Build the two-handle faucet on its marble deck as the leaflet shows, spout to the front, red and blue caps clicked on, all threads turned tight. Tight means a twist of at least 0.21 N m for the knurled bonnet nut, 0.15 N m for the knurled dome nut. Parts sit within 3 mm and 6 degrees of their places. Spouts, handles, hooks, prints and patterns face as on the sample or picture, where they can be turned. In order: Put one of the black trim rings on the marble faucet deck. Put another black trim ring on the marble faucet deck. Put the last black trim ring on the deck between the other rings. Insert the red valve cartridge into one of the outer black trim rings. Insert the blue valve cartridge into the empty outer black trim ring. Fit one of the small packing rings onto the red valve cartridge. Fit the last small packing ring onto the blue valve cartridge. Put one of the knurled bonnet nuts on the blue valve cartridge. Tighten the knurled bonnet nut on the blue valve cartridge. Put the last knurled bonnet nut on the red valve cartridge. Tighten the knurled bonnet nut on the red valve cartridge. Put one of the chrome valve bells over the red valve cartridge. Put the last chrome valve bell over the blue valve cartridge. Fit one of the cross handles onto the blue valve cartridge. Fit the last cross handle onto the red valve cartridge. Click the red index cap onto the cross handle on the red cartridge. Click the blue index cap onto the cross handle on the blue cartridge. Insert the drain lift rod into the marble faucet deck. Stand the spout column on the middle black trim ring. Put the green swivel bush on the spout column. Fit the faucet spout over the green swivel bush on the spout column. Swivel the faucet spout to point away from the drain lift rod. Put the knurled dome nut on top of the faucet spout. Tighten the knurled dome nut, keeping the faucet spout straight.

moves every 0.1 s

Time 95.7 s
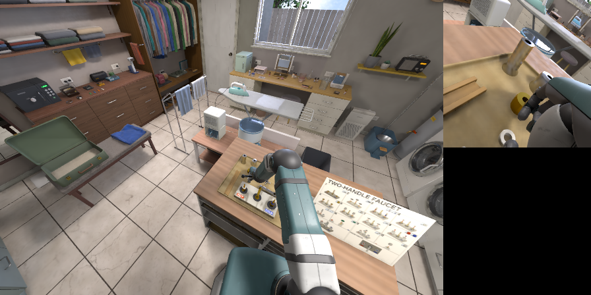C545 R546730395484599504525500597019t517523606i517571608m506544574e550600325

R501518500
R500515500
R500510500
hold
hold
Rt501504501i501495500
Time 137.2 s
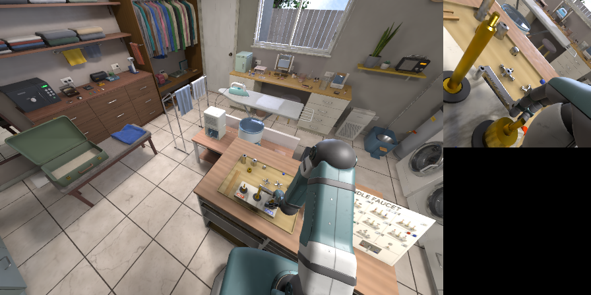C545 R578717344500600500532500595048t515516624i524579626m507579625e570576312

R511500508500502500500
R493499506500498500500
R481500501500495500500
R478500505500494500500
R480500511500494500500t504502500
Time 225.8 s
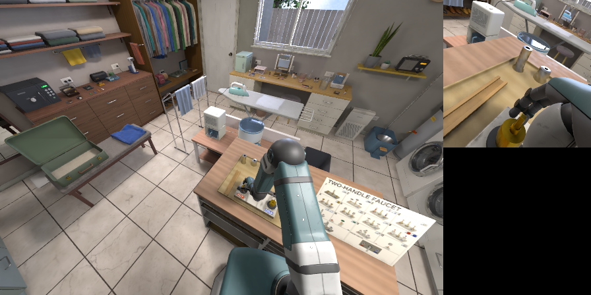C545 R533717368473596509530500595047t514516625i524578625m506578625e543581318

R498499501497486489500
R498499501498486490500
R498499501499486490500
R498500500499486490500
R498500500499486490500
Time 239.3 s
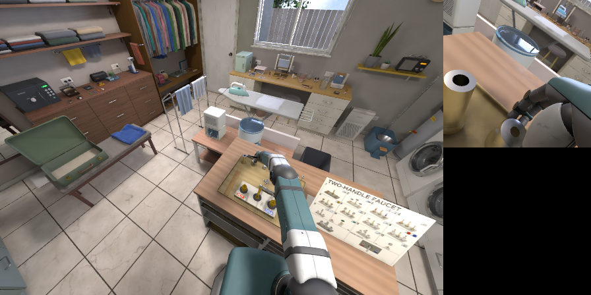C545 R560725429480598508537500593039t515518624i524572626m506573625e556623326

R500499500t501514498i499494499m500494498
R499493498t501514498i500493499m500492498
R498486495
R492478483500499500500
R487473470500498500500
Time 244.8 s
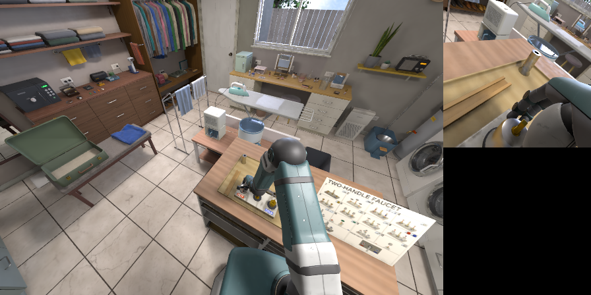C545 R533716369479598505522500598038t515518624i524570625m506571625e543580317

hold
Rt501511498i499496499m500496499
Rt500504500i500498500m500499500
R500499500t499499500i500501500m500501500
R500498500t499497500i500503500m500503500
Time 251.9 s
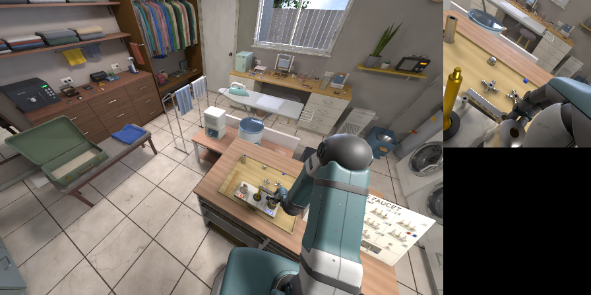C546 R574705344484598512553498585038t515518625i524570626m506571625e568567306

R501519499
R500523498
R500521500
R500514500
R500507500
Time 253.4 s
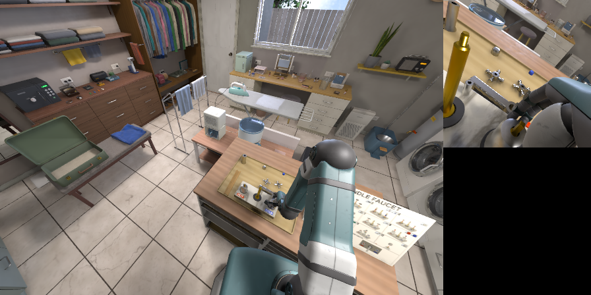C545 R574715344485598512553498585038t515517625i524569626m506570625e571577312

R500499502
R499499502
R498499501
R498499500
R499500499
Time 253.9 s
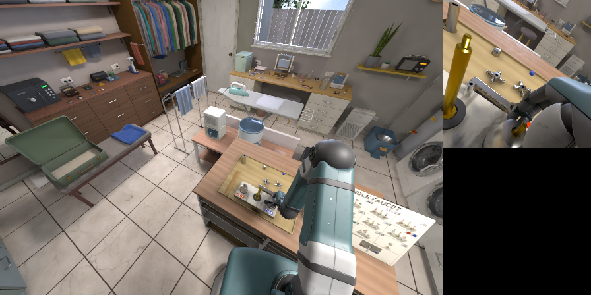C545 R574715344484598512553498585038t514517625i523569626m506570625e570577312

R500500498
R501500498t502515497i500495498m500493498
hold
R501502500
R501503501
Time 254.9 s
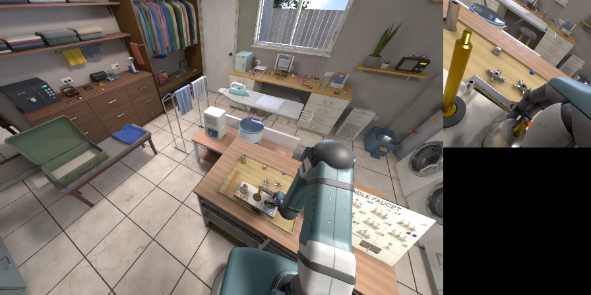C545 R574716344485598512553498585038t515517624i524569625m507570625e570578313

Rt500504500i500499500m500498500
R500499500t500499500i500501500m500501500
Rt500497500i500503500m501503500
R500498500t500495500i500505500m500505500
R500489500t500495500i500509500m500509500
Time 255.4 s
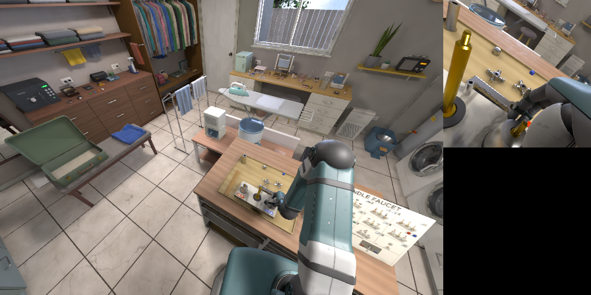C545 R574716344485598512553498585044t515514625i524572625m507573625e570577312

R500480499t500499500i500507500m500507500
R500475499m500504500
R500477500t500502500
R500486501
hold
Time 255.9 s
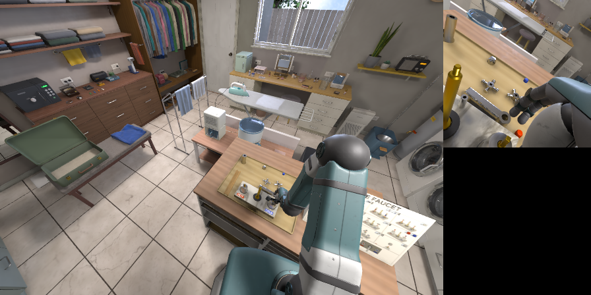C545 R574705344485598512553498585051t515513625i524579625m507580625e568567306

hold
R500500500
hold
Rt500498500i499504501m499495498
Rt499490501i496513502m498482488
Rt500481500i495519500m499469471
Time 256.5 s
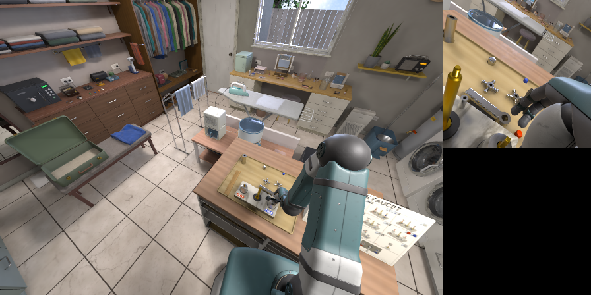C545 R574705344484598512553498585055t515508625i522588627m505568618e568567306

Rt500478498i494520497m500470458
Rt500483498i494514497m502484464
Rt500491498m501494478
hold
Rm500499496
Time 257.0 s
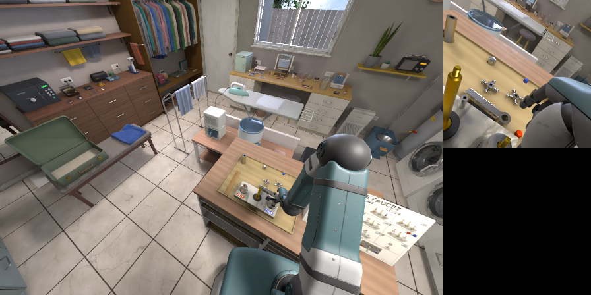C545 R574705344484598512553498585072t515488623i515606624m506544576e568567306

hold
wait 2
R500499500t500501500i500498501
R501494502t500511502i500483502
R504489505500501500500t500512501
R510487516501503501500t500515501i500487501
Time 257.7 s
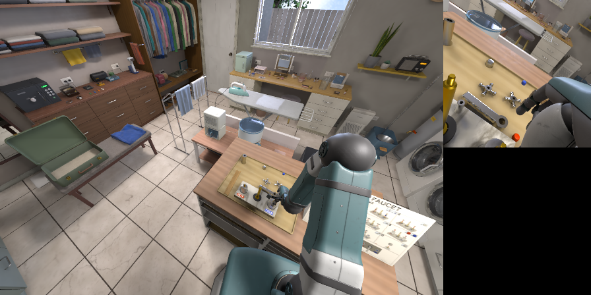C545 R575702346484598512554498584054t515498625i515590626m506544574e568565304

R517490528501505502500t500511500i500491500
R522498536501506503500t500511500i500491500
R524506540502506503500t500501500i500501500
R524512540502506503500t500506500i500497500m500500499
R524516538502506503500t500503500i500497500m500499500
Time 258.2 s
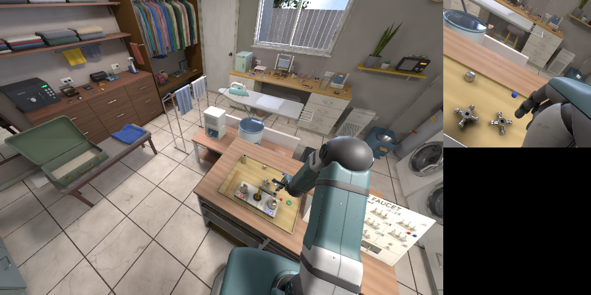C545 R587704366480597517563499577040t515509625i515584626m506544574e571569306

R523521536502506503500t500503500i500499500m500499500
R522525534502505503500t500503500i500497500m500500501
R519529528502504502500t500502500m500501500
R514531520502503501500t500507500i500492499m500500498
R508526511t500501499i500498499m500500499
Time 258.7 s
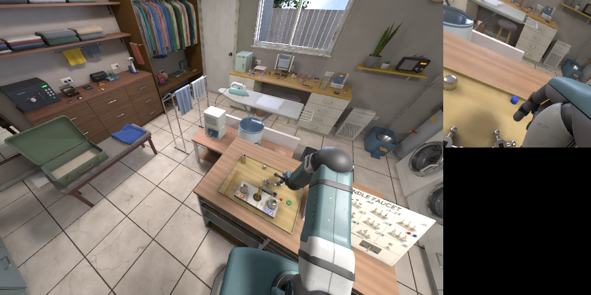C546 R596719382478595521569500572031t515515625i515577626m506544573e577587315

R504518503501501500500t500501500i500501500m500500501
R501509500i500503500m500500501
R500503499500500500500
R500500499
hold
R500500500t500506500i500494500
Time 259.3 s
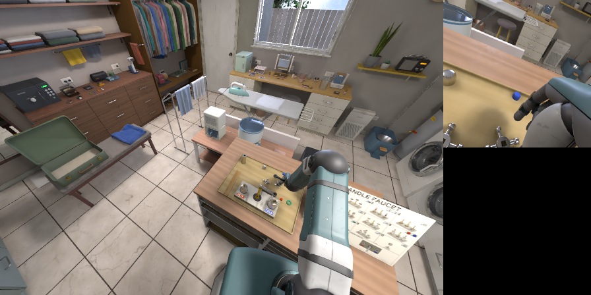C545 R596722382478595521570500572032t515514625i515579625m506543574e578592316

R500505500t500502500i500498500
R500510500t500507499i500494499m500500499
R501514499t500505500i500495500m500501500
R501516499500499499500m500500501
R500514500t500503500i500496500m500500501
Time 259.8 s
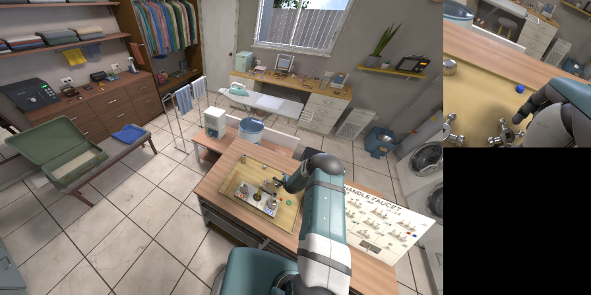C545 R596729382479595521569500572021t515522625i515572625m506544574e578597318

R500509500499499499500t500504500i500496500
R500504500497495497500t500503499m500500499
R500501501495491495500t501508498i501492498m500500497
R499500502495489493500t500502500i500498500m500500499
R499499502495489493500t500505499i500495499m500500499
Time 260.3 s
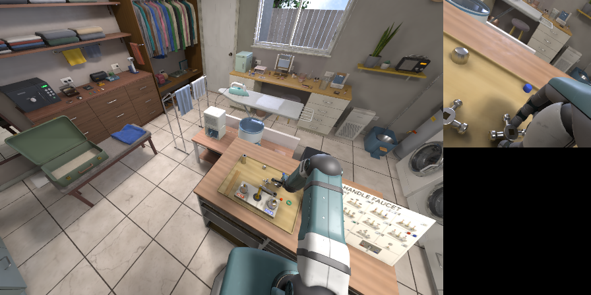C545 R596731382485598511558500581012t516528624i516566625m506543573e578599318

R499499501495489493500t499498501i499502501m500500502
R499499501496489493500t500504499i500495499m500500499
R498500501496488493500t499497501i499503501m500500502
R498500501496488493500
R498500501496488493500i500504501
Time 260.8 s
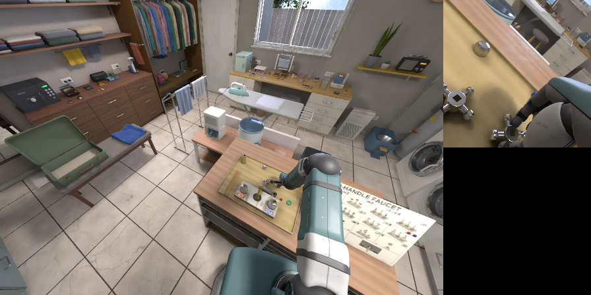C545 R596730382497600501539500592014t515527624i515567625m506543574e577598319

R498499501497488493500i500501500
R498499501498489492500
R498500500498489492500
R498501500498488492500
R498501500498488492500
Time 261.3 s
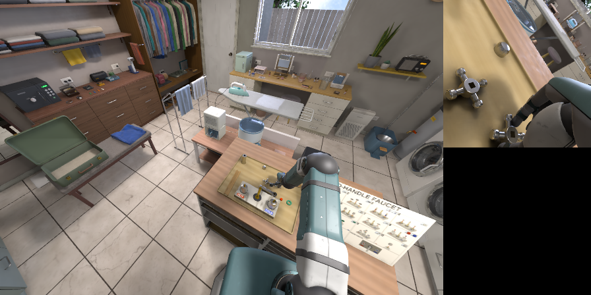C545 R596730382513599498518500598015t515526624i515568625m506543575e575598319

R499500500499489492500
R499500500499489492500
R498500500499489491500
R498501499500489491500
R498501499500489491500
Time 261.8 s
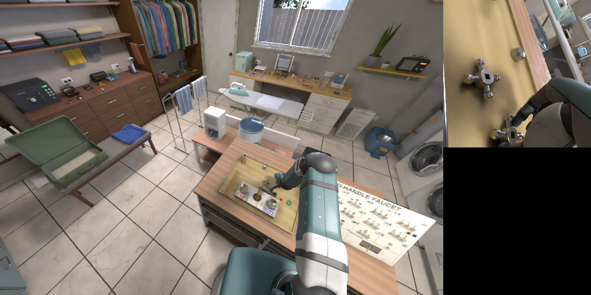C545 R596731382529596501496500600015t515526624i515568625m506543575e574598320

R498500499500489491500
R498500499501489490500
R498501499502489490500
R498501499502489489500
R499501499502491490500
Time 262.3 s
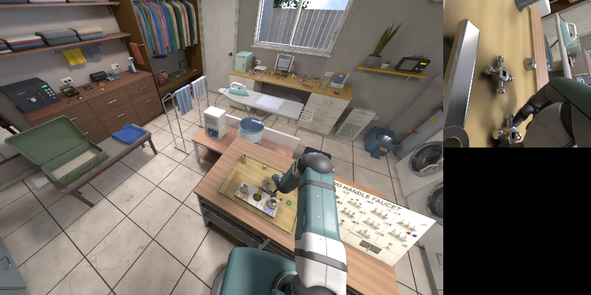C545 R595730382546588511476500597015t515526624i515568625m506543575e573599320

R500500500501497497500
R500500500499504504500
R501499501498507508500
R502499501498508508500
R502499501499508508500
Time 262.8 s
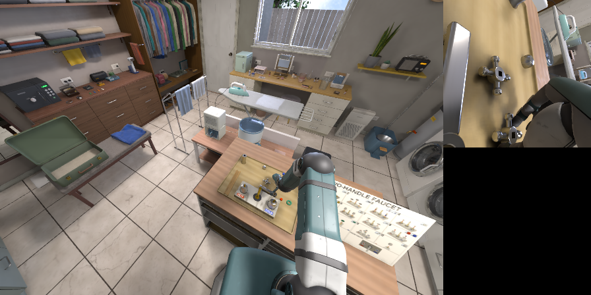C545 R596731382539592506484500599015t515526624i515568625m506543575e573599320

R501499501499507507500
R500499500500504504500
hold
R500500500
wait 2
R501501500
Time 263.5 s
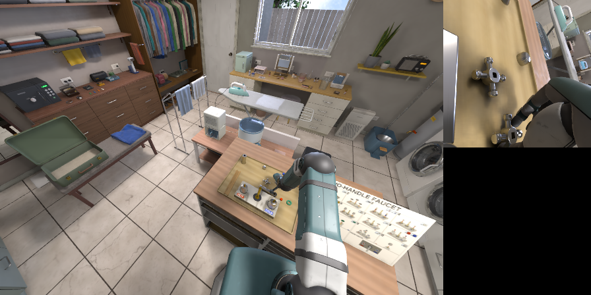C545 R595730382534594504489500599015t515526624i515568625m506543575e573598320

R502501500500501500500
hold
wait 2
Rt500506500i500495500
hold
Ri500495500
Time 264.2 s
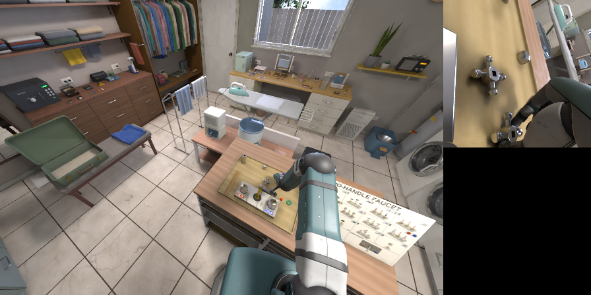C545 R596731382534594504490500599010t515529625i515565626m506543575e574599320

Rt500505500i500495500
Rt501506498i501494498m500500499
Rt502516495i503484495m500500497
Rt503525490i505476490
Rt503527489i505474489m500500497
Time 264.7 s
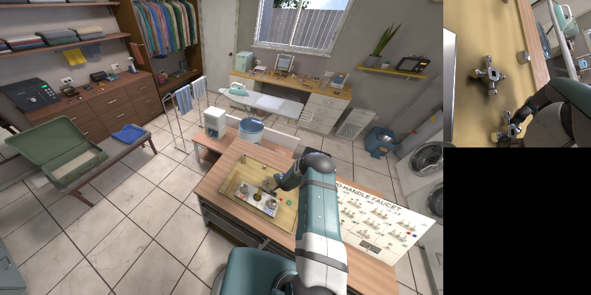C545 R596730383534594504490499599005t515533624i520562626m506543572e574599320

R500500500499500500500t503527489i503473488m500500497
Rt504528488i501470486m500500497
R500497500500500500500i506471487m500500497
R499491498m500500497
R496483493t504529488m500500497
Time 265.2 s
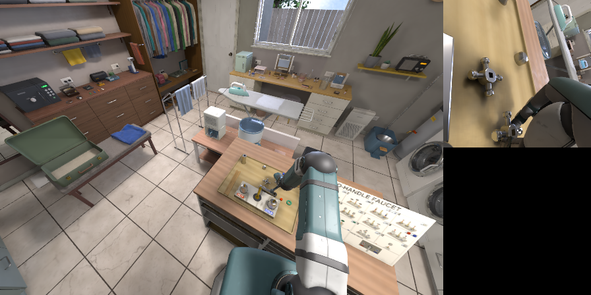C545 R596728382534594503490500599005t515533624i515562625m506544568e573597320

R491476484
R487471475500499500500m500500497
R484469468
R482469465500499500500
R481471463499498500500m500501498
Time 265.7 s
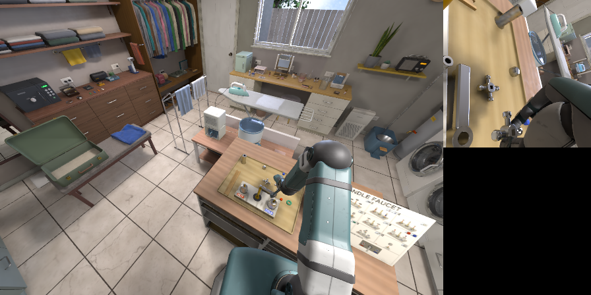C545 R587712366534594505488499599005t515533624i515562625m507544564e570579313

R481473462499498500500
R481473462500498500500
R481475462500498500500
R481478464499498500500
R485486471
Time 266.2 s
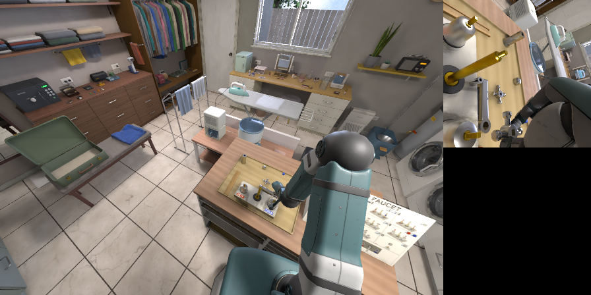C545 R577699347534594506484500599005t515533624i515562625m507545563e564562303

R491497482499499500500
R496503492
hold
hold
hold
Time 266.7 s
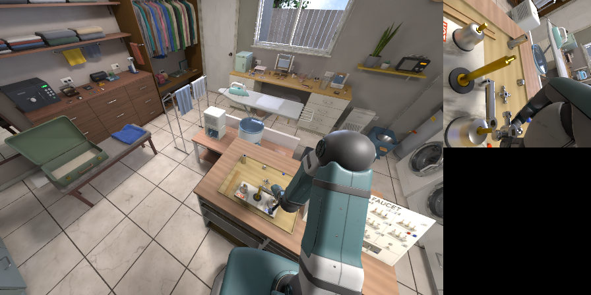C545 R575699343534594506483500599005t515533624i515562625m507545563e563561302

R498503499
R496507499501500501500
R494509498502500501500
R495509498
R498507499501500501500
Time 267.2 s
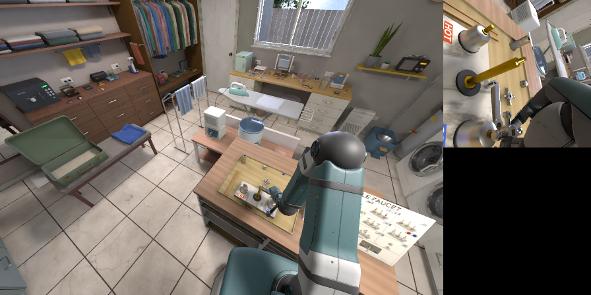C545 R573703342533594507483498599005t515533624i515562625m507545563e563564305

R500505502
R502505503
R503504503500501500500
R502503502
hold
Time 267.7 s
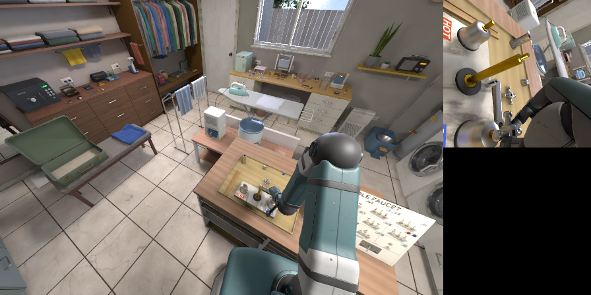C545 R574705344533594507484498599005t515533624i515562625m507545563e564567307

hold
R500503500t506535483i507466482
R500505500t506536482i507465481
R500505500
R500505500500500500500
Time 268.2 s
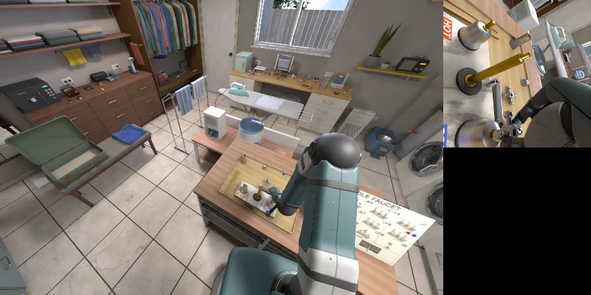C545 R574706344533594508484497599005t514533624i516562625m507545563e564567308

hold
hold
R500507500
R500509500
hold
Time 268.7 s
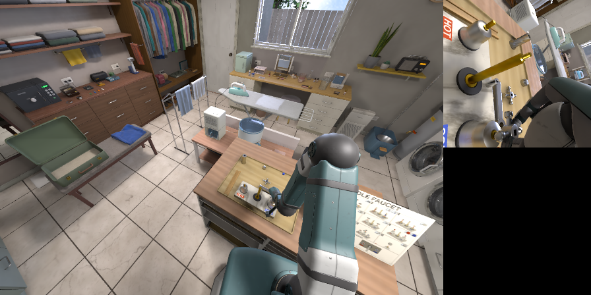C545 R574706344533594508484497599005t513534623i516562625m507545563e564568308

hold
R500504500t505528488i505472487
R500500500t501510497i501490497
R500500500t500499500i500501500
R500500500t500497500i500503500
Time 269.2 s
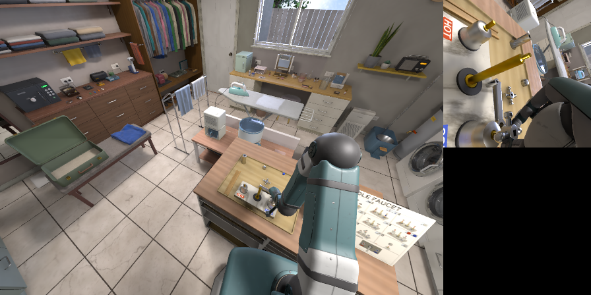C545 R574705343533594508484498599008t513532624i515564625m507545563e564567307

R500496500t500496500i500505500
R499492500t501493500i500506500m500501503
R498490500500499500500t502493500m500498507
R499491500t502496501i500502500m500498508
R500495500m500499508
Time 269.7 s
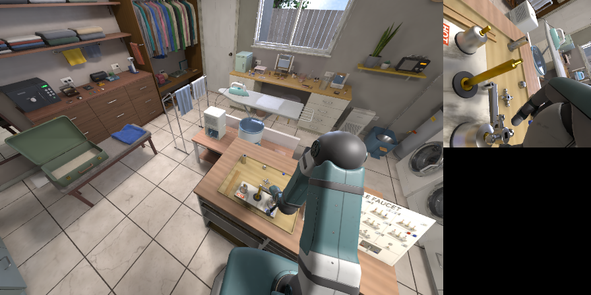C545 R573702343533594508483498599017t515524624i515570625m507543570e563564305

R500498500i500499500
Rm500500502
Rm500500501
Rt500502500m500500501
R501499501500502502500t501510498i501492498m500501500
R502498501500504503500t500503500i499497500m500501501
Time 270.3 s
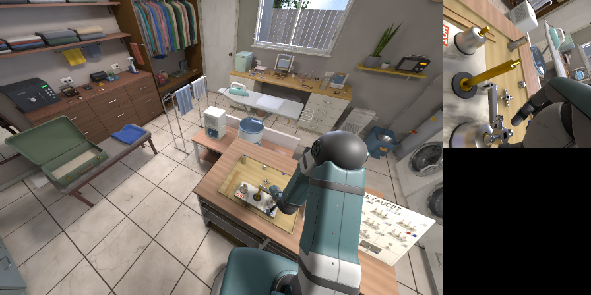C545 R573701343532595507485498599014t515527624i516568625m507543574e563563304

R503497501500505504500t501511497i501490497m500500499
R503496501500506505500t500498501i500503501m499500501
R502497501500506505500t500497501i500502501
R502498502500506505500
R502499504500506505500
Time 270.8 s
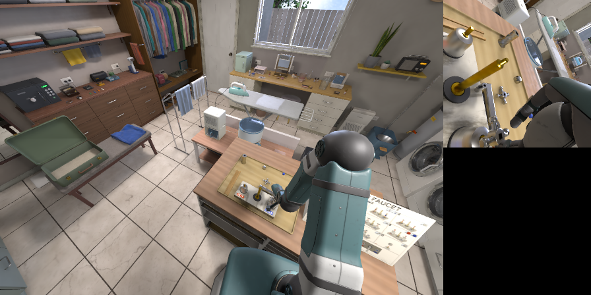C545 R574700344524597504496497600011t515529625i516566626m506544574e563561302

R502499504500506505500t500499500
R503499503500506505500
R503500503500506505500
R502500504500506505500
R502500504500506505500
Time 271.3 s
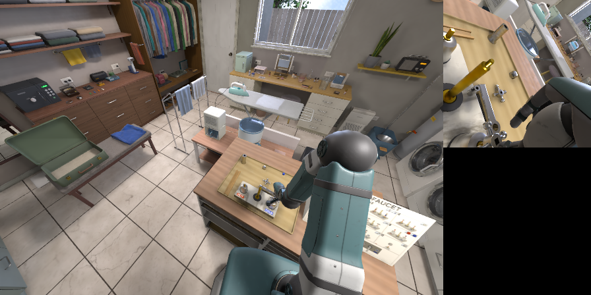C545 R575700346515599502508497600012t515528625i516566626m506544574e564561302

R502500503500506505500
R502500503500506505500
R502500503500506505500
R502500503500506505500
R502500503500506505500
